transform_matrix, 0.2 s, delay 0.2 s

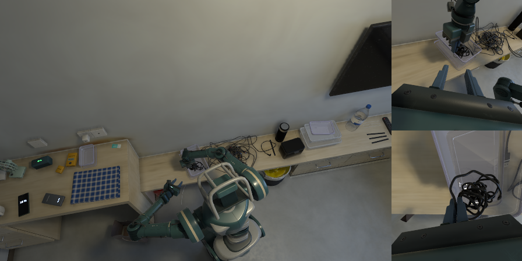R 530 -8 86, 1 3 -100, -16 -99 -3, 4. L 427 126 190, 45 -69 -57, -84 -54 0, 40. Base. Camera -240 236 1998, 46 -21 -86, -52 -85 -7
right matrix: 0.987 -0.161 0.007 0.530 -0.161 -0.987 0.026 -0.008 0.003 -0.026 -1.000 0.086; gripper: 0.004
left matrix: 0.308 -0.841 0.446 0.427 -0.485 -0.542 -0.687 0.126 0.819 -0.005 -0.574 0.190; gripper: 0.040
base: 0.000 0.000 0.000

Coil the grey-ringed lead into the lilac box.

right matrix: 0.987 -0.161 -0.004 0.529 -0.161 -0.987 -0.004 -0.008 -0.003 0.004 -1.000 0.090; gripper: 0.000
left matrix: 0.309 -0.841 0.445 0.428 -0.485 -0.542 -0.687 0.126 0.818 -0.003 -0.575 0.189
